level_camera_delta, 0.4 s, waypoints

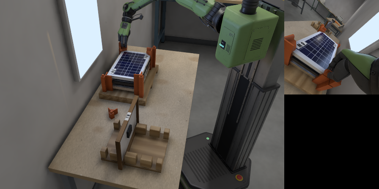R -114 786 1444, -10 99 -2, -26 -4 -96, 2, tips 15 37 124, 24 53 126, 7 54 125, -10 43 56. Base. Camera 972, 0 64 77, 100 0 0

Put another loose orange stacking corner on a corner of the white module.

R500505501501500501498t502519493i497488495m499491495r500499501 B500500500
